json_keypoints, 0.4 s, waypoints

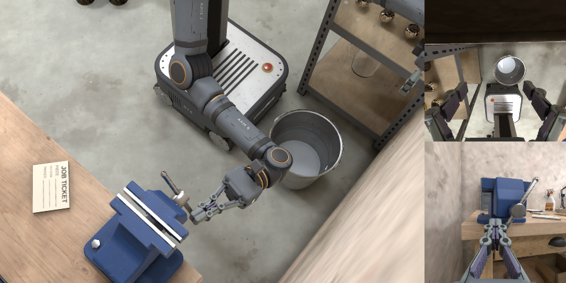R 464 -646 894, -18 -95 27, -98 19 0, 0. L 623 76 714, 0 0 -100, 0 -100 0, 106. Camera 630 -817 1795, -26 32 -91, 75 66 2
{"right": {"points": [485.7, -532.1, 861.3, 473.9, -647.5, 893.6, 454.3, -643.7, 893.6]}, "left": {"points": [623.4, 76.0, 834.2, 623.2, 13.1, 714.1, 623.2, 139.1, 714.2]}}

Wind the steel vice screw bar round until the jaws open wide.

{"right": {"points": [381.2, -531.7, 875.1, 369.4, -647.5, 906.2, 349.8, -643.7, 906.3]}, "left": {"points": [624.0, 74.7, 833.9, 623.8, 11.9, 713.8, 623.9, 137.9, 714.0]}}
